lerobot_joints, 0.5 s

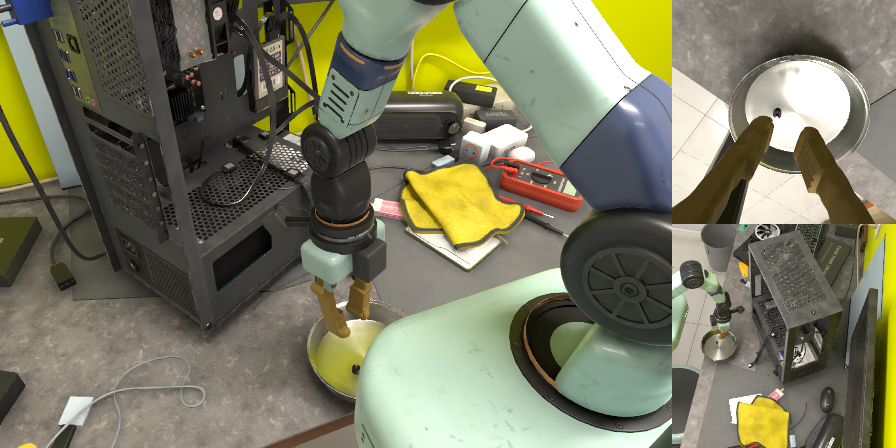R joints -23 43 120 0 24 -2, 275 91 100, -11 -5 -99, 43 -90 0, 20. Torso joints 757. Camera -61 265 564, 69 -32 -65, -39 -92 3
{"j1.pos": -23.0, "j2.pos": 42.6, "j3.pos": 120.0, "j4.pos": -0.3, "j5.pos": 24.1, "j6.pos": -2.4, "grip.pos": 20, "t1.pos": 757.0}

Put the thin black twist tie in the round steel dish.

{"j1.pos": -13.2, "j2.pos": 30.3, "j3.pos": 120.0, "j4.pos": 15.2, "j5.pos": 19.2, "j6.pos": -33.5, "grip.pos": 6, "t1.pos": 756.9}
